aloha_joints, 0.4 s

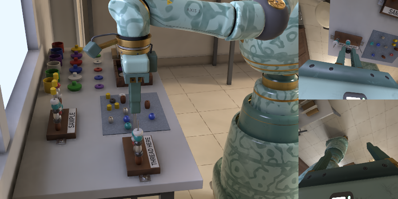R joints 1 120 20 136 -88 90 -157, 334 -307 276, 0 0 -100, 0 -100 0, 110. L joints 63 58 -33 61 107 -127 42, 516 570 134, 1 0 -100, 11 -99 0, 17. Torso joints 283. Camera 501 1329 520, -2 -90 -44, -100 2 -1
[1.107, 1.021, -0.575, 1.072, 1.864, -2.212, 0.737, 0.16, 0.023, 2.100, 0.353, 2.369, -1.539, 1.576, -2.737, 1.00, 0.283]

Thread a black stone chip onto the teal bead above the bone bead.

[1.099, 1.021, -0.573, 1.075, 1.860, -2.205, 0.733, 0.00, 0.023, 2.100, 0.353, 2.368, -1.539, 1.576, -2.737, 1.00, 0.283]
